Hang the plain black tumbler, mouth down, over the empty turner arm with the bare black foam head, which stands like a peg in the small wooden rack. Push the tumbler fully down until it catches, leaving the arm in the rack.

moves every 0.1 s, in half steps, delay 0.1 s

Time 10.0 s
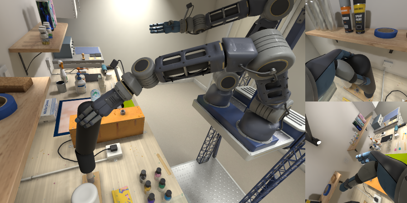C534 R509525453426500432436531570080t513490603i518589604m503590605r489590602e634493444 L457579344435573524534500594070t512500605i517414605m502419605r489421602e575521349

L496516504
L490512506
L484508508
L480506508498500496500
L476504510496500490500
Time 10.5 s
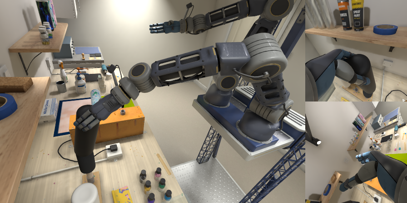C534 R509525453426500432436531570080t513490603i518589604m503590605r489590602e634493444 L455583345436573524534500594070t512500605i518414605m504419606r489421602e572525349

L474508512494500484500
L472512514492500482500
L472518512492500482500
L476528512494500484500
L480538510496500486500t504468498i498514503
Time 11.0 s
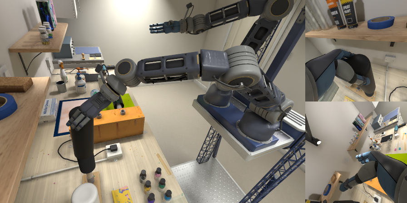C534 R509525453426500432436531570080t513490603i518589604m503590605r489590602e634493444 L447587348447582519535500594070t512500605i518414605m504419606r489421602e563535353

L486552508496500490500
L490564504496500494500
L494576504498500496500
L496582502
L500586502
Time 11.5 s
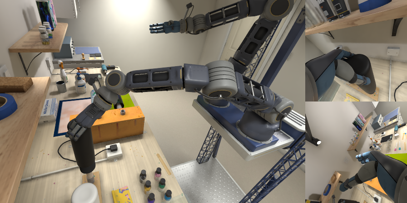C534 R509525453426500432436531570080t513490603i518589604m503590605r489590602e634493444 L443603349455588516535500594070t513500605i518414605m504419606r489421602e555547356

L502584502
L504572502
L504560500
L502546500
L502538502
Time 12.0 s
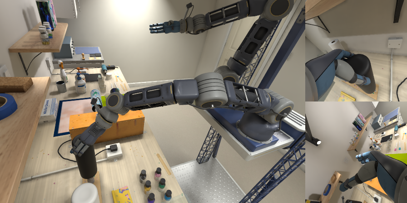C534 R509525453426500432436531570080t513490603i518589604m503590605r489590602e634493444 L443625349455588516535500594070t513500605i518414605m504419606r489421602e552557357

L502536502
L502538500
L504542502i498513503m500512500r500505500
L504554504t500467497i499518503m500510499
L506560504t499467497r500502500
